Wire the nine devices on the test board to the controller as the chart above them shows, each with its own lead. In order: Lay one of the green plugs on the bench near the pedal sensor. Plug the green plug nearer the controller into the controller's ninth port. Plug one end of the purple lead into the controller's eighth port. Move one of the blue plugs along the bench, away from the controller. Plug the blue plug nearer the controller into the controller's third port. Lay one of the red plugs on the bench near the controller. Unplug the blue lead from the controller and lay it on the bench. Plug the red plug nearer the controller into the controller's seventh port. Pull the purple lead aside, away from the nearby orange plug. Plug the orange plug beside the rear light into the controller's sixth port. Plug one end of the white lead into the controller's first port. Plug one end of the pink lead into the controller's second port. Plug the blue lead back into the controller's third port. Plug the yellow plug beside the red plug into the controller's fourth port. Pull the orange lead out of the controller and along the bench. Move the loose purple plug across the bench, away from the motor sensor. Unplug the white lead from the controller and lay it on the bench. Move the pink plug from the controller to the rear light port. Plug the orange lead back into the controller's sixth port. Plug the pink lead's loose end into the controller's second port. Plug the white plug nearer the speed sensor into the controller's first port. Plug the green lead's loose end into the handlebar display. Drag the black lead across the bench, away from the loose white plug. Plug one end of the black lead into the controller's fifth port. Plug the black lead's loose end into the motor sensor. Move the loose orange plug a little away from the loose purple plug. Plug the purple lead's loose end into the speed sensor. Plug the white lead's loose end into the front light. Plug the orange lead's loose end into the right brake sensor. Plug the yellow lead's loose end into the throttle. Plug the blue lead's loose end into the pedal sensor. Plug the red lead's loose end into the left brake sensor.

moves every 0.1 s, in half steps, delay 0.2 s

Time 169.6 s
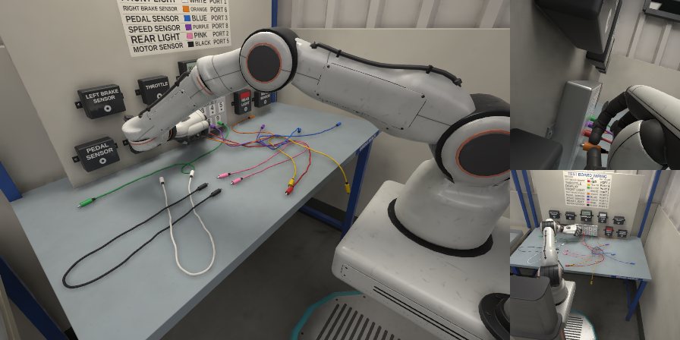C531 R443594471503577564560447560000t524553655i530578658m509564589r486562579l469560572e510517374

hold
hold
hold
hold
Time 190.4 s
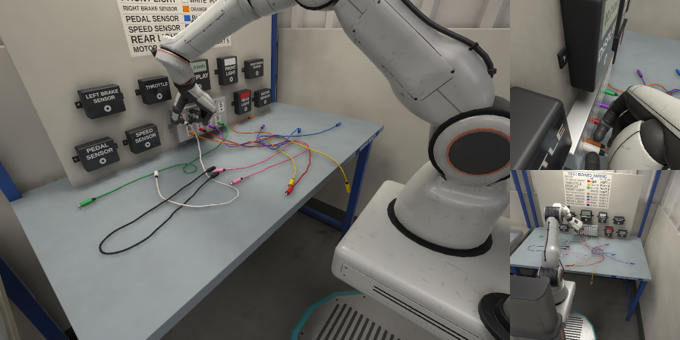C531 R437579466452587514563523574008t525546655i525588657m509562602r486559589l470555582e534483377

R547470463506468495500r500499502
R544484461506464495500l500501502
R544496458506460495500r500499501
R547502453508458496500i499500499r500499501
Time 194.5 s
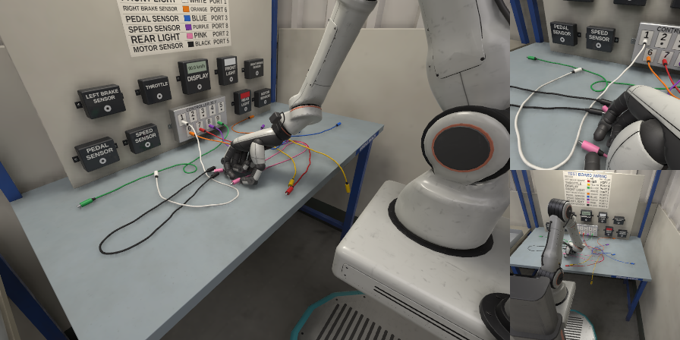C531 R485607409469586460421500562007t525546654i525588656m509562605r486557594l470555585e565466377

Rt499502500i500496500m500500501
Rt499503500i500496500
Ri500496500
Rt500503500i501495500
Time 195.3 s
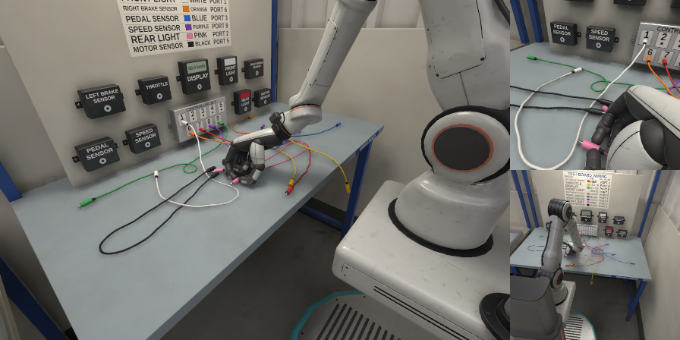C531 R485607409469586460421500562000t525551654i526580657m509562605r486557594l470555585e565466376

Rt502517491i503483490m500500495r500500496l501501496
Rt502518492i503483491m500500495r500500496l501501496
Rr500500496l501501497
Rt502516493i503485492m500500496r500501496l500501497
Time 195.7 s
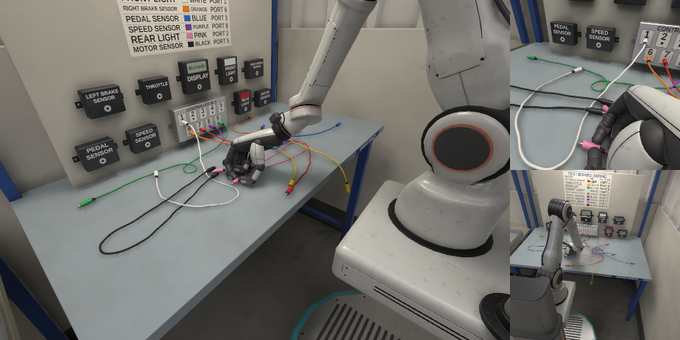C531 R485608409469586460421500562000t525553653i526579656m509562600r486557589l470556580e565466377

Rt503518491i502483490m500500496r500501496l500501497
Rm500500496r499501496l500501497
Rm500500496r499501496l500501497
R502496501m500501496l500501497
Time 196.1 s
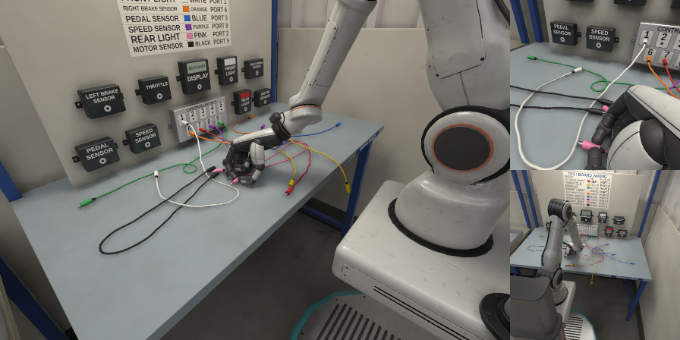C531 R485608409469586460421500562000t524553654i526579656m509562594r486558584l470558576e565466376

R506478509503500502500r500502498
R509454519508504506500t503516492i503484491m500502498r500502498l500501498
R512428534511512508500t502511495i502488494m500501498r500502498
R511412546512520507500t502507497i502492496m500501498r499502498l500501498
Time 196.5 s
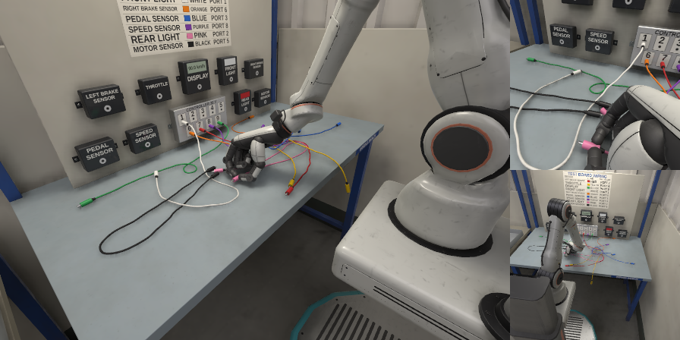C531 R486604411467586462422498562000t524553654i526579656m509563590r486560580l469559573e566465375

R502414558508534503500t502509496i502491495l500500499
R490424564501548498500t502511495i502489494l501500500
R478444563494556495500t502513494i502487493m500500501l501499501
R469460562488558496500t503515493i503485492r500500501
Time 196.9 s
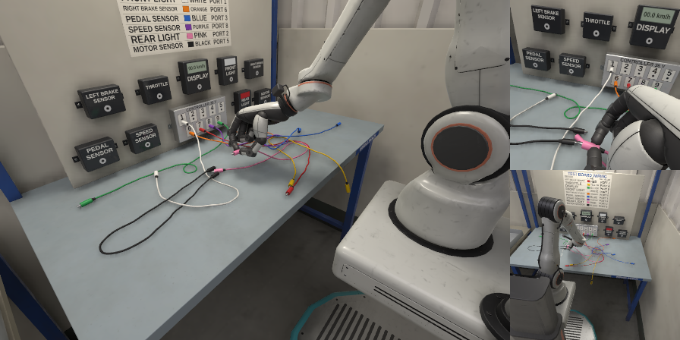C531 R487587423457587475436490576000t524553654i526579656m509565588r485562578l468560571e576459363

R465472561485558496500t503517491i503484490
R464478558484558495500t503518491i503483490
R464482555482558497500t503519491i504482490
R462484554480556500500i502481489
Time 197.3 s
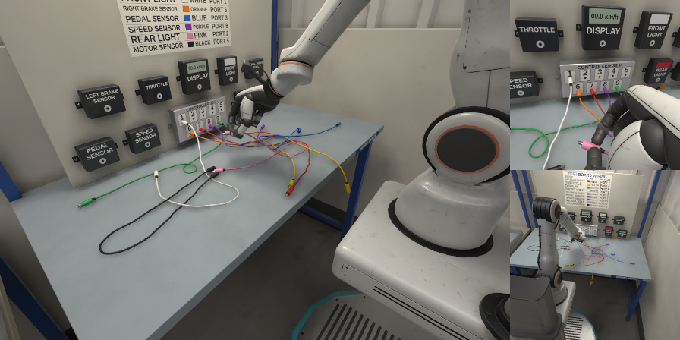C531 R480579437451586486474501597000t524553654i526579656m509565589r485561579l469559572e576457357

R460486555480556500500
R459490552480556500500
R458494553480556503500
R456500552480554503500
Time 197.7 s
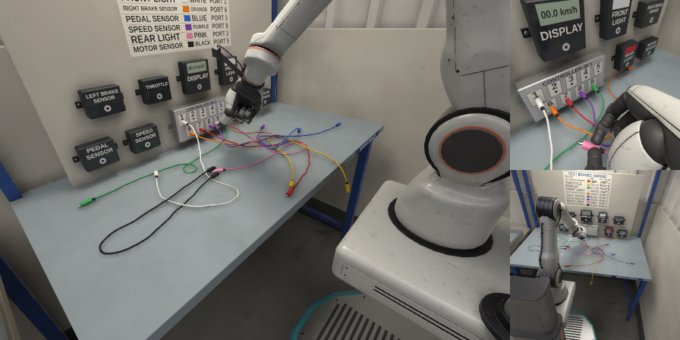C531 R471576449447584494516517597000t524553654i527579657m509565589r485561579l469559572e569460362

R456504549482550504500
R455510547484546505500t505519490
R453518547486534505500
R452524544495518504500
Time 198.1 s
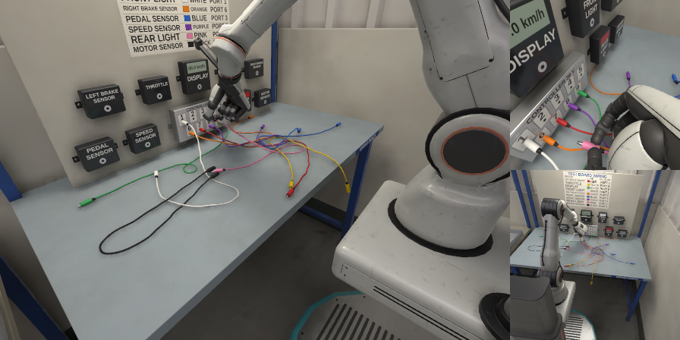C531 R460577462443582504554534577000t524553654i527579657m509565589r485561579l469559572e553468372

R461522536500508503500
R471516526
R486506512
hold
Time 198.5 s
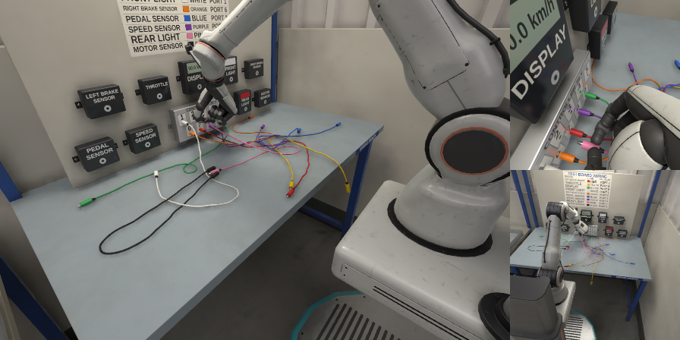C531 R451582470442581506560537571000t524553654i527579657m509565589r485561579l469559572e544477379

Rt505518491i503483490
Rt504513494i501487493m500500499r500501499l500501499
Rt504509496i502492496r500501498
Rr500500499
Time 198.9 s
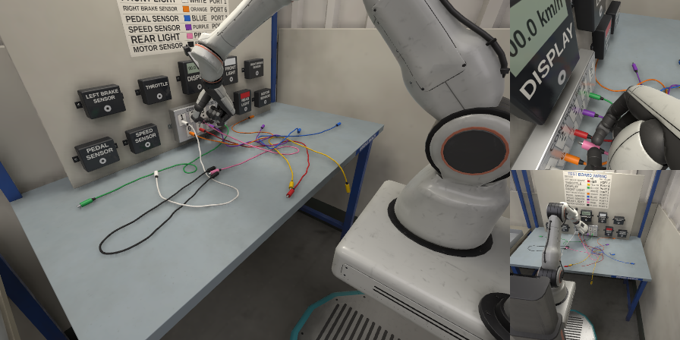C531 R450582470442581507560537571000t524553654i526579657m509565589r485561579l469559572e543477379

Rt503509496l501499501
Rm500500501
hold
hold
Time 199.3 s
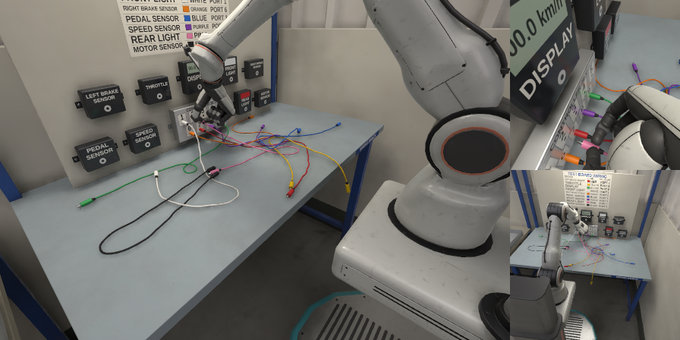C531 R450582470442581507560537571000t526553654i527579657m509565588r486561579l468560571e543477379

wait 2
R498498503497500498500
R495498506493498492500
R494498508492498491500
R492496507492498491500
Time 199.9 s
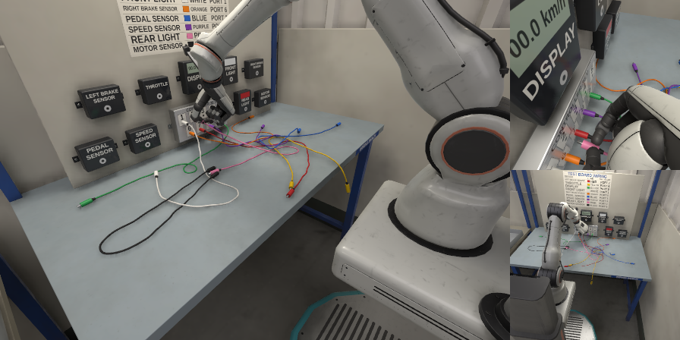C531 R450583471443582505560537571000t526553655i527579657m509565589r486561579l468559572e543478380

R494498505492498491500i501491495
R495498506492498491500
R494498508492498491500t502511495i502490494
R492496507493498492500t502513493i502488493
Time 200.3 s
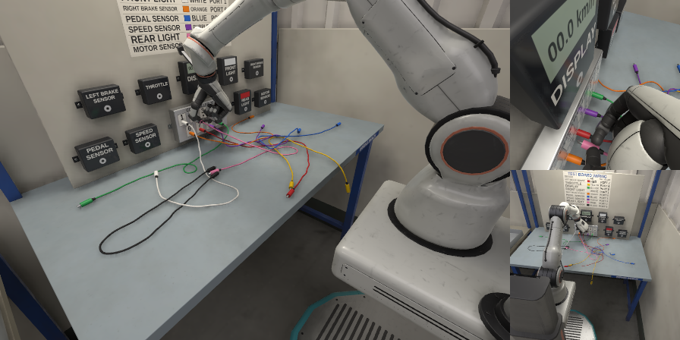C531 R448583472449586499562537569000t526553655i526579657m509565589r486561579l468559572e539483383

R494498505496498495500t502515492i502486492
R496498505t502514493i502487493
R496498505t502510495i502491495m500500499l500501500
R496496505t502509496i502492496
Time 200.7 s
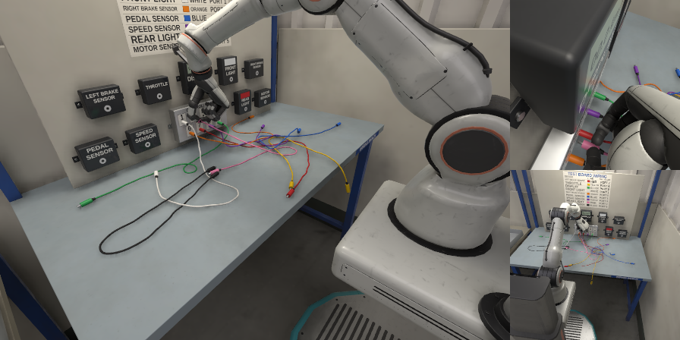C531 R447583473454589494563537568000t526553654i526579657m509565589r486561579l468559572e536488386

R498498503l501500500
R498498503t502510496i501491495m500500501
Rt503512495i502489494
Rt503514493i502487492
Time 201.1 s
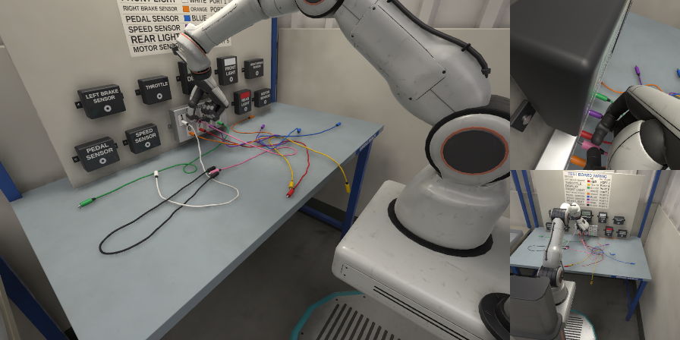C531 R446583474454589494563537568000t525553654i526579657m509565588r486561579l468560571e535489387

Rt504516492i503485491
Rt504518491i503484490
Rt504520490i504482489
R500498500
R502498497
R502496497
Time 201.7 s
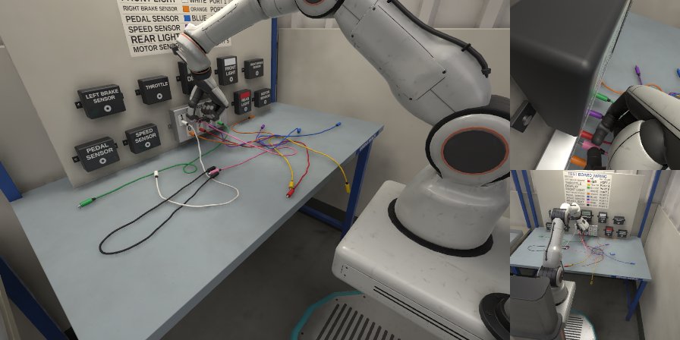C531 R446583474454588495563537568000t525553654i526579657m509565589r486561579l469560571e535489387

R501494498t504518491i504483490
R500492500t503513493i502487493m500500499
R498496503t503509495i502491495m500500498r500501499
R496498505m500500499
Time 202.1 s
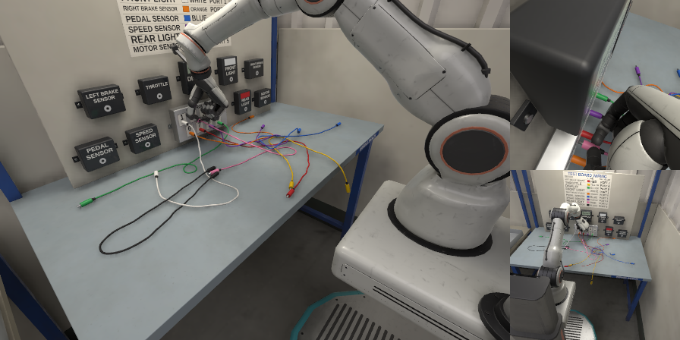C531 R446582474454588495563537568000t525553655i526579657m509565589r486561579l469560571e535489387

R496498505t503512494i502489494
Rt503514493i502487493m500500501r499500500
Rt503516492i503485492
Rt504518491i504484491
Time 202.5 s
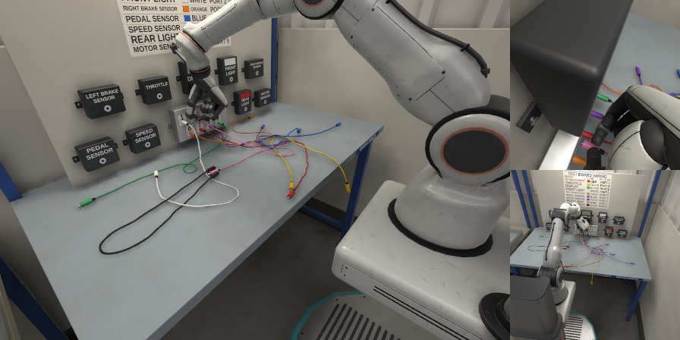C531 R445582474454589494563537568000t525553654i526579657m509565588r486562578l469560571e535490387

Rt504520490i504482489
Rt503519490i500480487
Ri496479485
Rt506517491i502482489
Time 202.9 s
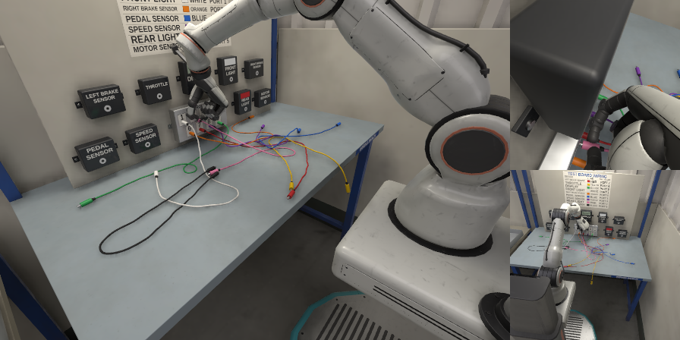C531 R445582475454588494563537568000t524554654i530579658m509565588r485562579l468560571e535490387

Ri503483490
Rt505513493i500485491
R496492499t504515492i494482488
Rt506517491i495480486
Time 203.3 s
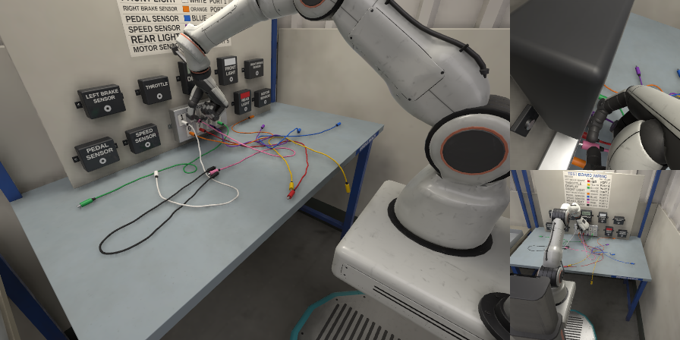C531 R446583475454589494563537568000t525554655i537579659m509565588r485562579l468560571e535490387

R497498500t506518489i499479485
R496498502500500500500t507519489i501480486
R498498503t507518491i503484490
R496498505500502500500t507520490i503483489
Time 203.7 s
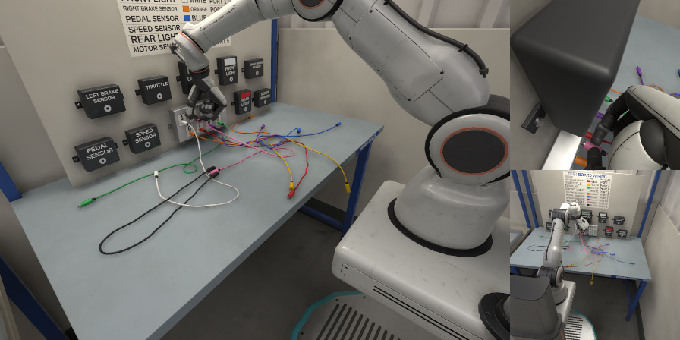C531 R445582474454589494563537568000t524553654i526578657m509565588r485562579l468560571e534490387

R494498505i503482489
R491494506i500480487
R488492506500500500500
R490494507500502500500
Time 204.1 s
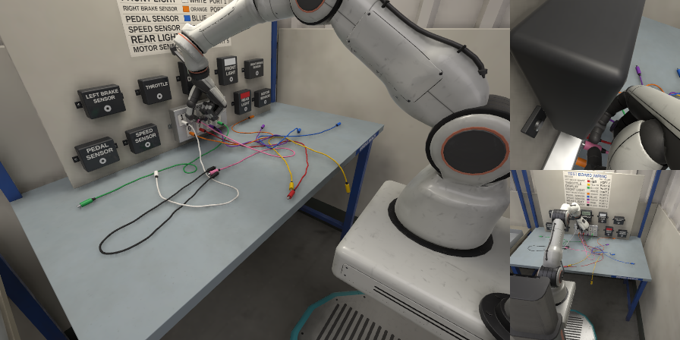C531 R444583475454589495564537567000t524554655i530579657m509565588r485562579l468560571e534492388

R491496506t508519489i502481488
hold
R499496502
R502496501
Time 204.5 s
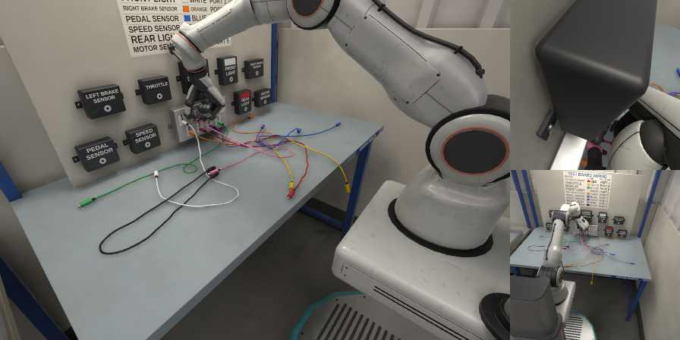C531 R443582475454589495565537566000t524554655i528579657m509565588r485562579l468560571e532494389

R503496500502498501500
hold
hold
R503496500
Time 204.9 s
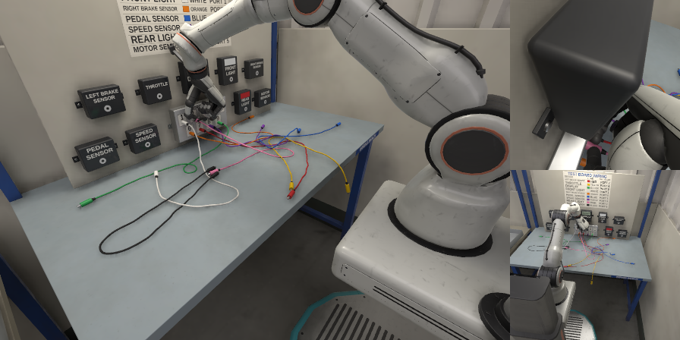C531 R443582475454589495564537567000t525553655i529579657m509565588r485562579l468560571e533493388

R503496500500498500500t507516492i500483490
R504496498t507514493i500486491
Rt505512494i498487492
Rt503510494i497488492
Rt502508496i499492495
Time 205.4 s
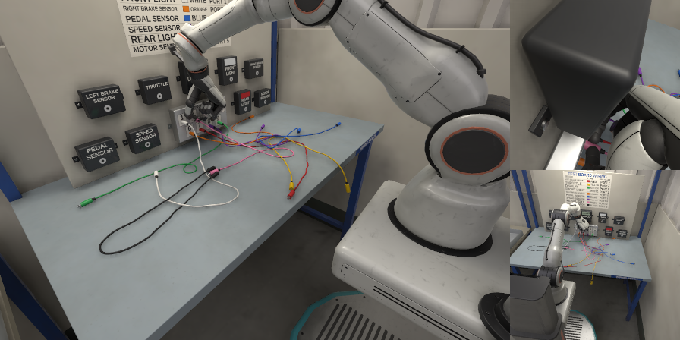C531 R444582475454589494564537568000t527553655i530579658m509565588r485562579l468560571e533492388

hold
Ri501493496
Rt502507497i501495497
Rt500502499i500498499
Rt500499500i500501500l500500501
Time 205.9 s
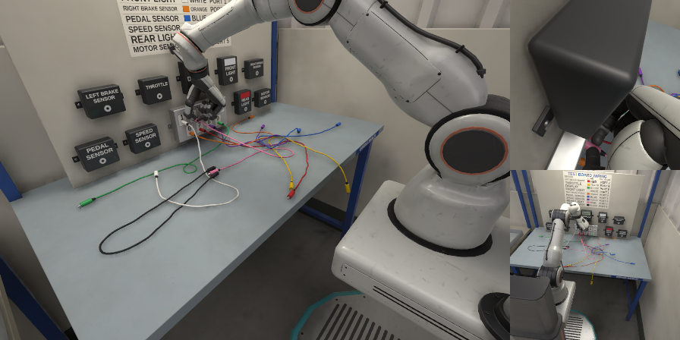C531 R444582475454589494563537568000t526552655i526578657m509565588r485562579l468560571e533492388

Rt500498500i500501500l500500501
Rt500498500i500502500l501500500
Rt500498500i499503500l501500500
Rt500495500i499507500m500499503r500499502l501499501
Rt499495500m500498509r500500505l501497506
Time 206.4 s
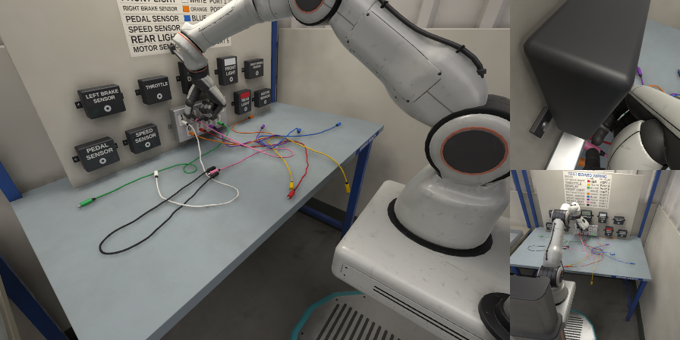C531 R444582475454589494564537568001t526550655i526580657m509565588r485562579l468560572e533492388

Rt499497500m500497510r500498505l501498505
Rt499499500i500502500m500499510r501497509l501498508
R504494498m500500507r500498506
R513478500m500500503r500501504l501499506
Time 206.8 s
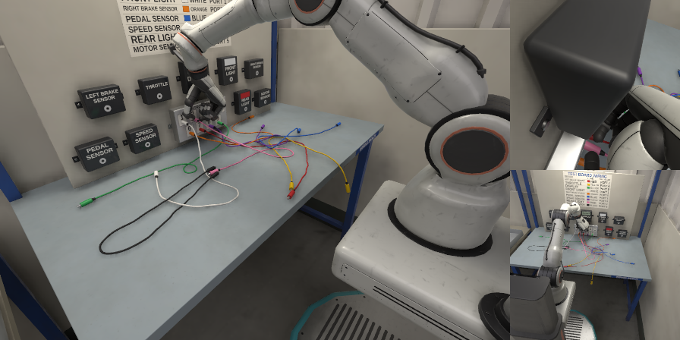C531 R444582475454589494564537568007t525545655i525587657m509562597r485561584l469557577e533492388

R527462500502502501500m500500503r500500503l501500502
R558450506504512498500l501500502
R583452512508524493500t499498500i499501500r500499502
R597470520510532490500r500499502
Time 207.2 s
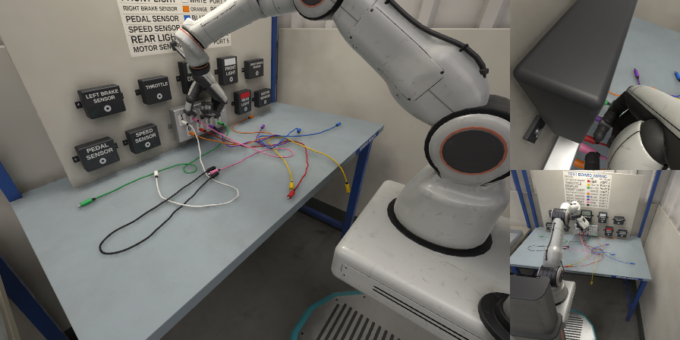C531 R448577475454589496565536567008t525545655i525588657m509561604r486559591l470556583e538486386

R604492525510536487500i500501500
R607506530510538487500r500499501
R608512533511538488500
R608516533511538488500
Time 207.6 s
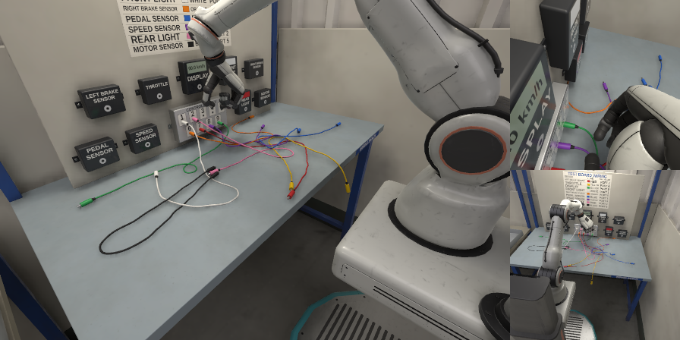C531 R470572481461591513581528551011t524543655i525589657m509562605r486557593l470556584e544479384

R605518530510538487500
R606522531511538486500
R603524532511536488500
R603526532511536488500
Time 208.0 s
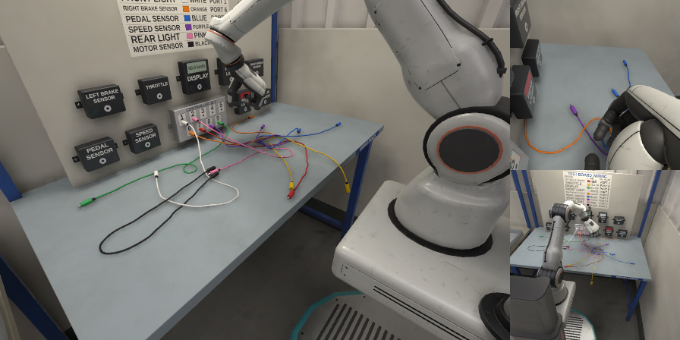C531 R490575488472592527593519531011t524543655i525589657m509562605r486557594l470556584e547478385

R601526532511536488500
R601528532511538488500
R601532532511538488500
R601538532512538487500
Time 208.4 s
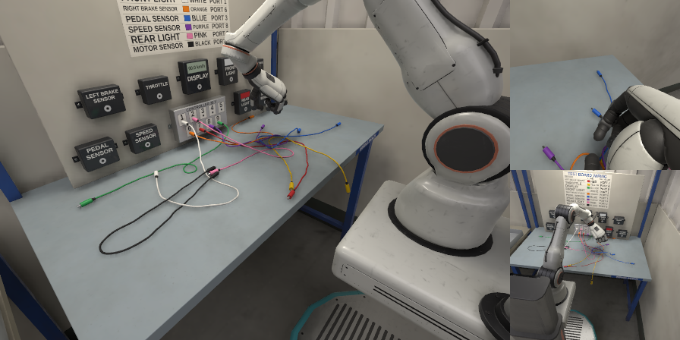C531 R514581496488591540599511507011t524543655i525589657m509562605r486557594l470556584e549480390

R596544531512538487500
R575552523508530489500
R555560516506522492500
R533556509
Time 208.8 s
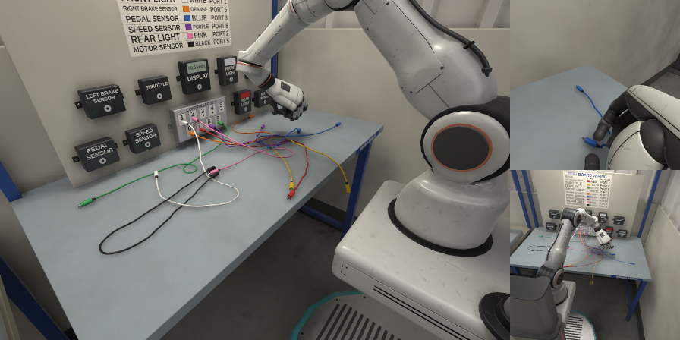C531 R536589504507587548598503479011t524543655i525589657m509562605r486557594l470556584e550488399

R513540502
R502520497
hold
hold
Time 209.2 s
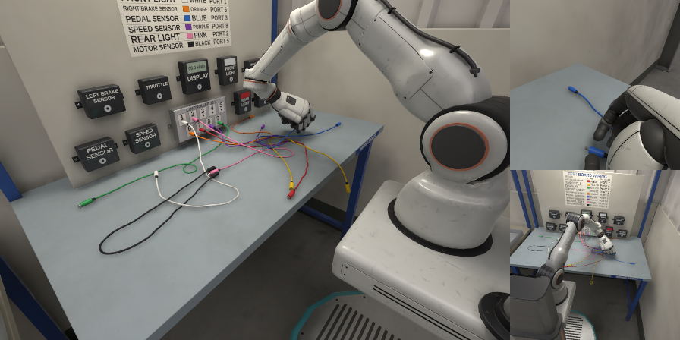C531 R544600506515586549595500470011t524543655i525589657m509562605r486557594l470556584e549495405

hold
hold
hold
R500498497
hold
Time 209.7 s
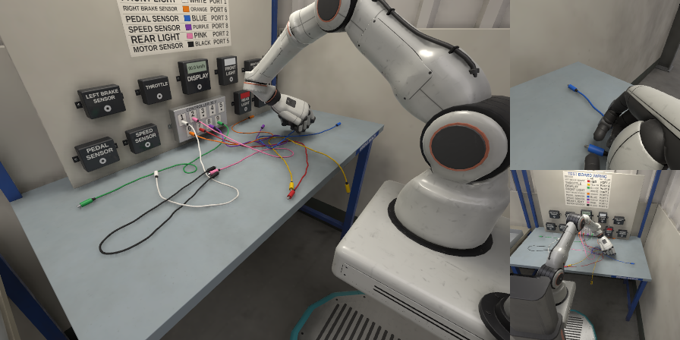C531 R544601506515586549595500470011t524543655i525589657m509562605r486557594l470556584e549496405

hold
hold
R506504495500494500500i499501500
R510510490500486500500
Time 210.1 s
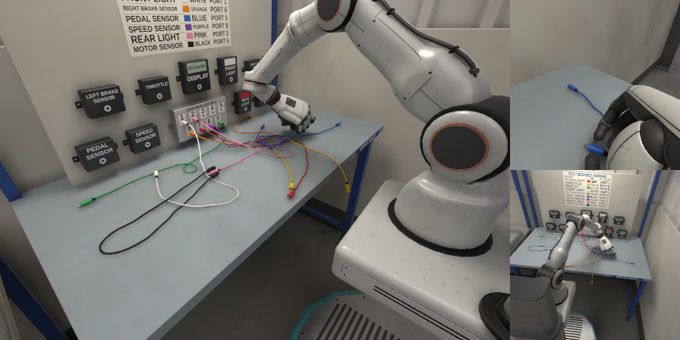C531 R544601506515586549595500470011t524543655i525589657m509562605r486557594l470556584e549496405

R511512488502482501500i500501500
R510512487500484500500
R507514490500490500500
R504514495
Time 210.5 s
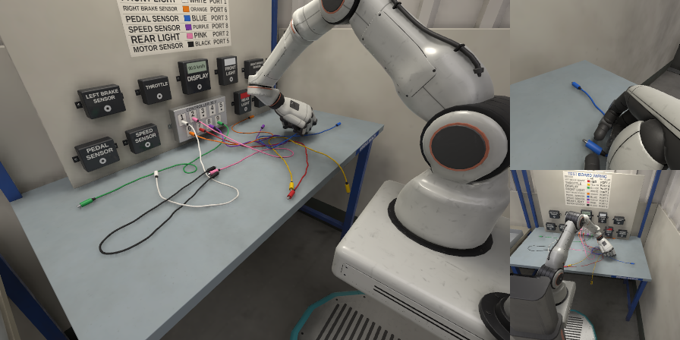C531 R546604504510586551598500480012t524543655i525590657m509562605r486557594l470556584e550492403

R503512500
R503510500
R502506497
R502504497
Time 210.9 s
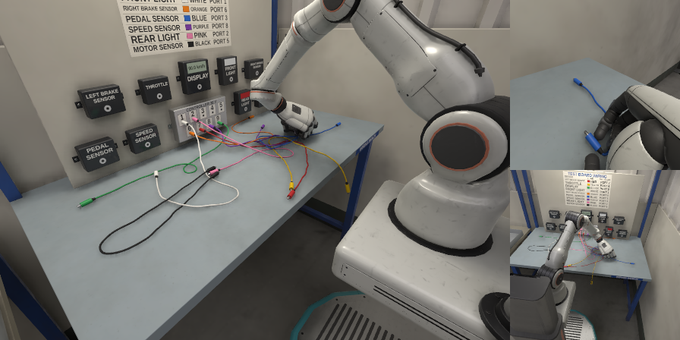C531 R546607504509586551598500483012t524543655i525591657m509562605r486557594l470556584e551491403

hold
hold
R501494498
R501486498500502500500
R504480501500514500500
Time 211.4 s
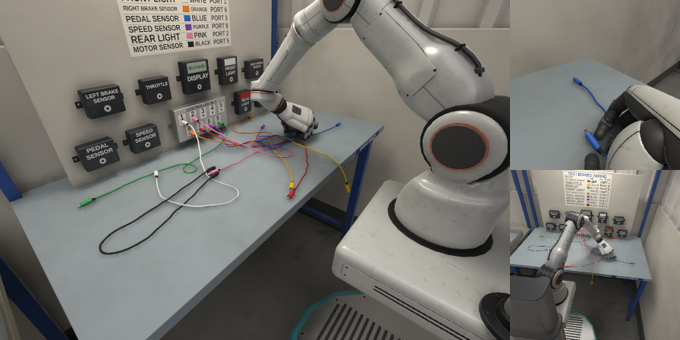C531 R546607504509585551598501482011t525543655i525590657m509562605r486557594l470556584e551492403

R509484502498524499500
R507500500498518499500
R506512499
R504512498
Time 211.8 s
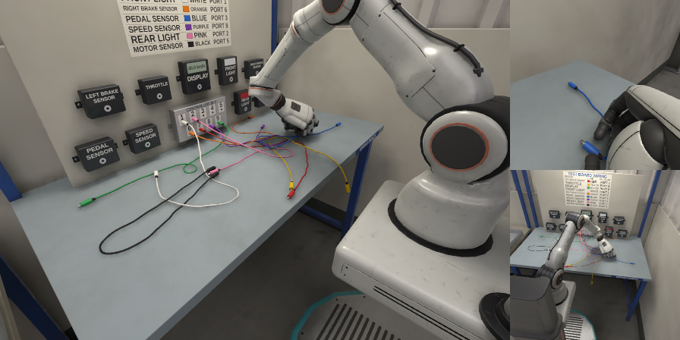C531 R547604504514586549596500473011t524543655i525590657m509562605r486557594l470556584e550493404

R501508498
R501506498
R501504498
hold
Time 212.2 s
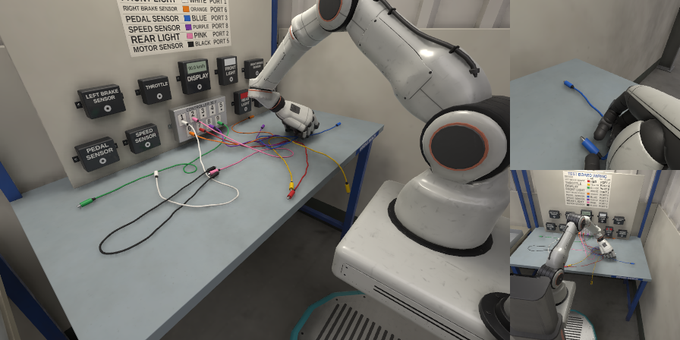C531 R548607504515586549596500471011t524543655i525590657m509562605r486557594l470556584e550496406

hold
Rt500501500i500499500
Rt500505500i500495500
hold
Ri501495500
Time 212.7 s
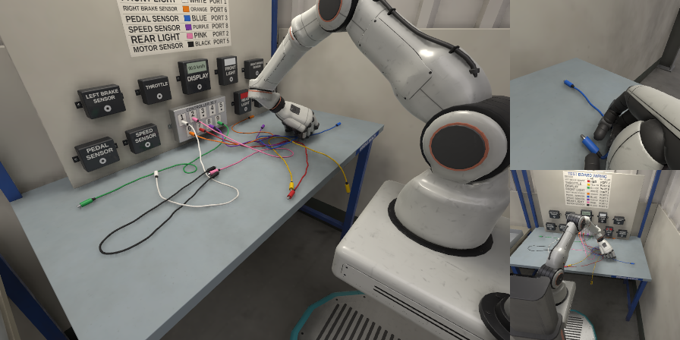C531 R548607504515586549596500471011t524544654i525590657m509562605r486557594l470556584e550496406

Rt500502500i501495500
Ri500495500
Rt499498500i500495500
Rt500503499i501495498r500500499
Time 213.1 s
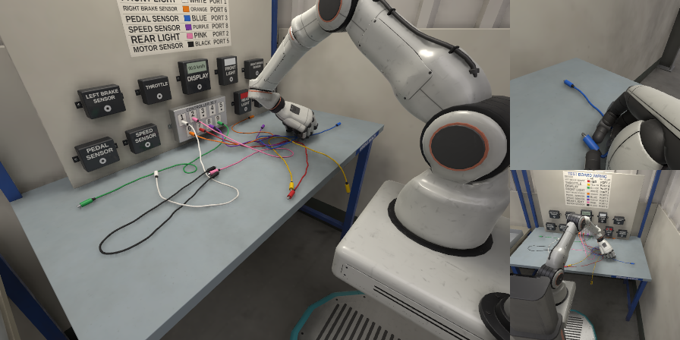C531 R548607504515586549596500471002t525548654i526583657m509562605r486557594l470556584e550496406

Rt500512495i502489494m500500496r500500496l500500497
Rt502520492i504483490l501500496
Rt502519491i503483490m500500495r500500496l501501496
Ri500484491m500500495r500500496l501501496
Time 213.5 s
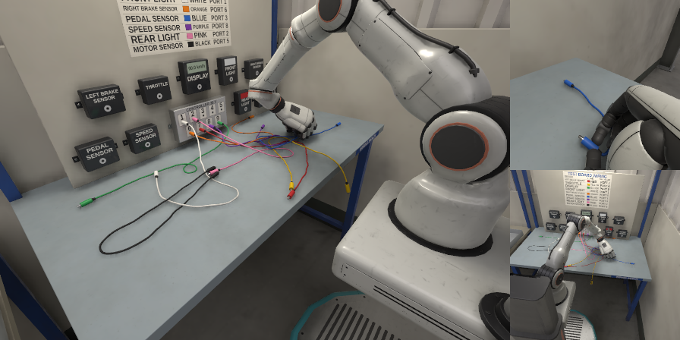C531 R548608504515586549596500471000t525551653i527578655m509562602r486557591l470556582e550496406

Rt503518491r500500496
Ri499484491m500500496r500501496l500501497
Ri503483490m500500496r500501496l500501497
hold
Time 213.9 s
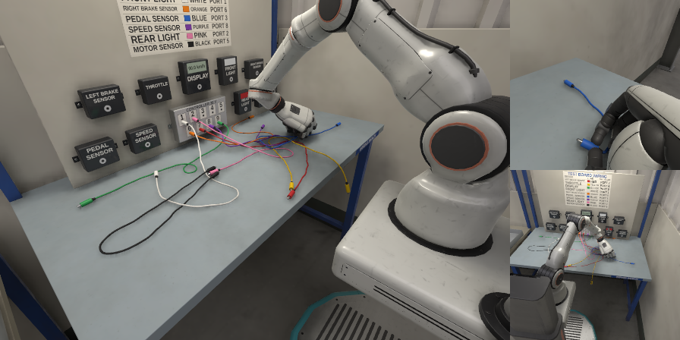C531 R548607504515586549596500471000t523552653i526578656m509562597r486557586l470557578e550496406

R501484496t504518491i504482490m500500496r500501496l500501497
R498462493
R490428490500498500500t504519491m500501497r499502498l500501498
R484404485499496502500
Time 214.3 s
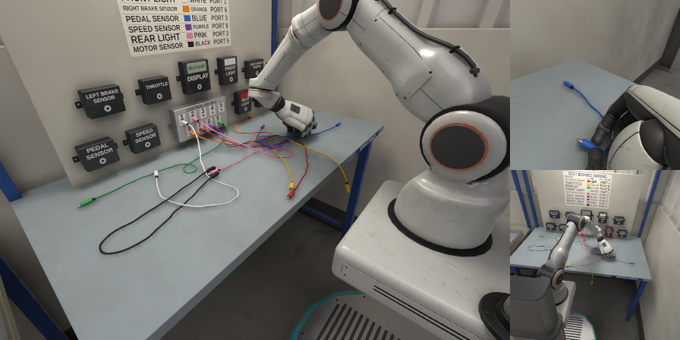C531 R548605504515586549596500471000t523552653i526578656m509562592r486558582l469558574e550495406

R469396477499488504500m500502499r499502499
R453408470496476509500
R433426463495466514500
R419446458494460515500
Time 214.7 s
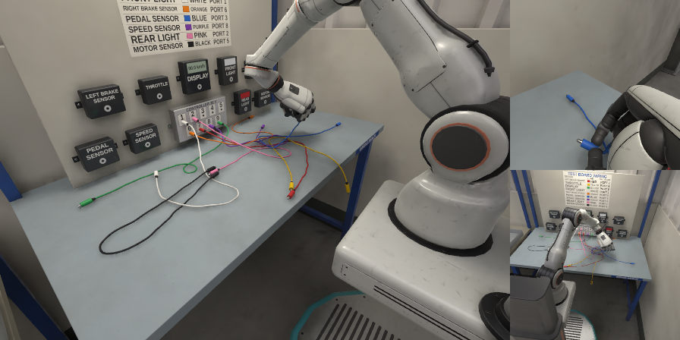C531 R542586500509587549598502478000t523553654i526578656m509564589r486560580l469559573e553484398

R410466453493458517500
R407474454493456517500
R406482455494456518500
R403488456493456520500
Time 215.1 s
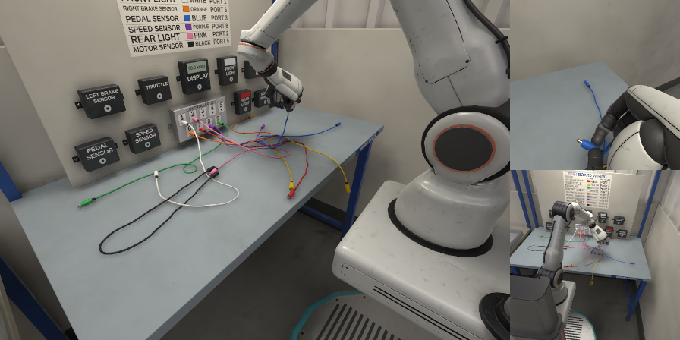C531 R520575489481588543598515512000t523552654i526578656m509564589r485560580l469559573e558470381

R404492459491456518500
R401494462491456518500
R400500463493456520500
R398504467493456520500
